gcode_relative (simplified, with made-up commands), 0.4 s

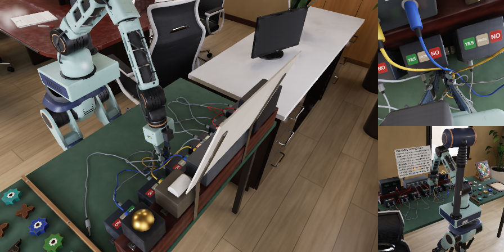R 564 -47 48, 16 0 -99, -2 -100 0, 12. Base. Camera 1016 -535 833, -43 60 -67, 79 61 3

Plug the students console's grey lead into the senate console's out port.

G91 G1 X-4.4 Y-0.3 Z-0.2 A0.0 B0.0 C0.0 S22.7
